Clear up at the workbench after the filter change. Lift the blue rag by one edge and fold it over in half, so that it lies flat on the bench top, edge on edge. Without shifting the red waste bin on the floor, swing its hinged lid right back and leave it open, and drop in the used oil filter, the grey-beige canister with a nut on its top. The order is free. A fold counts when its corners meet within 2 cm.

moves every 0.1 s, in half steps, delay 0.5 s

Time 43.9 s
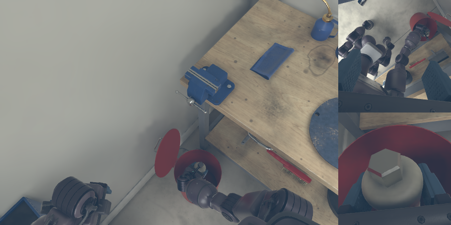C562 R499919377547564561579500439067e534837306 L433709285500600499513501599094e400701215

R498496500
R494474495
R489450489
R485428483
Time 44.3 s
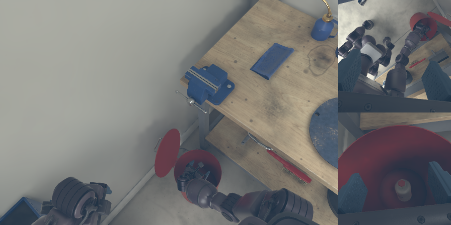C562 R499919377547564561579500439094e533837307 L433710285500600499513501599094e400701215

R481418482
R478414478e507506446
R476412476
R476414476
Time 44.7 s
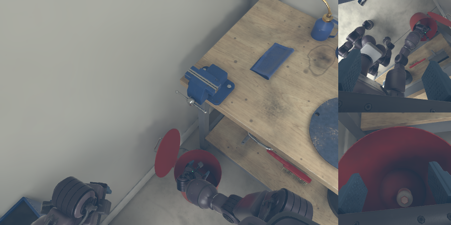C562 R498914376547564561579500439094e536838302 L433709285500600499513501599094e400701215

R476420478e502502476
R476432478e505502490
R481446482e504502496
R489468491
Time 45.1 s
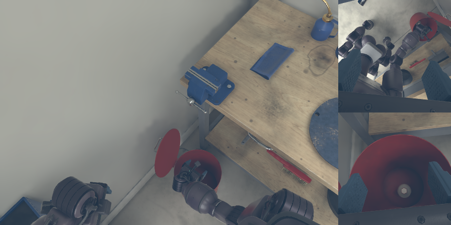C562 R494897371546565561579500439094e538840291 L433709285500600499513501599094e400701215

R496488496
hold
hold
hold
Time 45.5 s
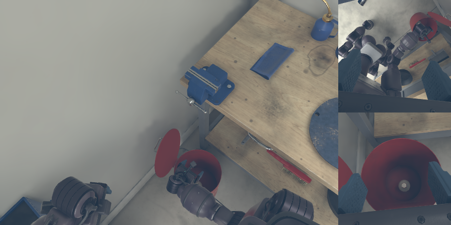C562 R489882366546564561579500439094e539840288 L434709285500600499513501599094e400701215

hold
hold
hold
hold
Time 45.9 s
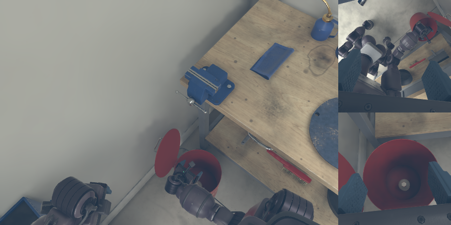C562 R489881366547564561579500439094e539840287 L434709285500600499513501599094e400701215

hold
hold
hold
hold
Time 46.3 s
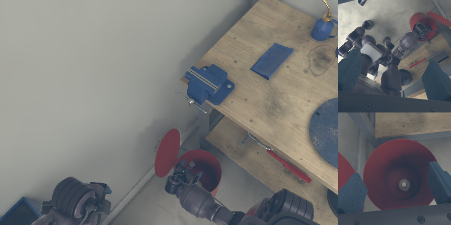C562 R489881366547564561579500439094e539840287 L434709285500600499513501599094e400701215

hold
hold
hold
hold
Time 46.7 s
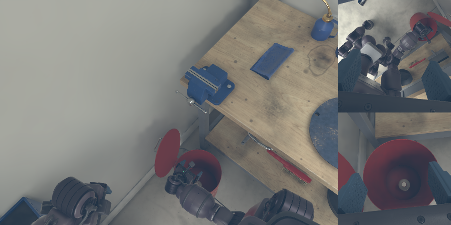C562 R489881366547564561579500439094e539840287 L434709285500600499513501599094e400701215

done
